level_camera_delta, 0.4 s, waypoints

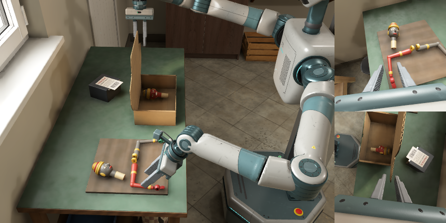R -128 734 1445, -1 98 -21, -100 0 4, 29. L -68 899 737, -55 83 10, 17 0 99, 46. Base. Camera 967, 0 63 78, 100 0 0

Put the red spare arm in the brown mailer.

R500528493500500500497 L482536502500501501500 B500500500
